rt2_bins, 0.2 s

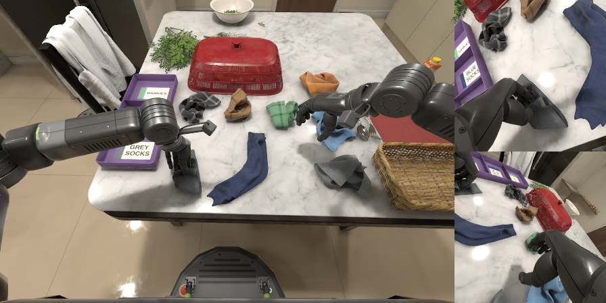R 464 -232 132, 0 0 -100, 82 57 0, 57, tips 15 11 124, 21 82 125, 4 83 125, -13 83 122, -27 85 109. L 387 125 29, -48 -1 -88, -88 -3 48, 1, tips 17 -42 122, 20 -59 126, 5 -57 126, -12 -51 122, -28 -53 110. Base. Head 0 52. Camera 107 -1 561, 55 0 -84, 0 -100 0

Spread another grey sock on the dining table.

0 128 128 128 128 128 128 106 128 128 128 128 128 128 128 128 128 128 128 128 128 128 128 128 128 131 128 132 128 255 128 128 128 128 128 128 128 128 128 128 128 128 128 128 128 128 128 128 128 128
